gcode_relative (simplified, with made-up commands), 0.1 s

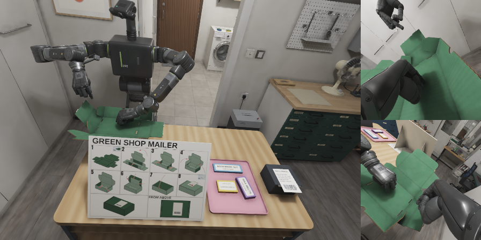R 483 -136 1032, 1 20 -98, 96 27 6, 0, tips 21 44 80, 18 45 124, 6 44 74, -10 40 66, -22 39 59. L 502 14 874, 5 -35 -93, -13 93 -36, 0, tips 21 -44 81, 17 -48 125, 6 -44 74, -10 -40 67, -22 -38 59. Base. Camera 1321 270 1564, -79 8 -61, 2 99 10

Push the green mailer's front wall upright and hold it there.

T1 G91 G1 X-3.4 Y6.0 Z0.1 A-1.2 B0.5 C1.1 S0.0
T1 M100 (index) -0.6 0.9 0.1
T2 G91 G1 X0.0 Y0.4 Z0.0
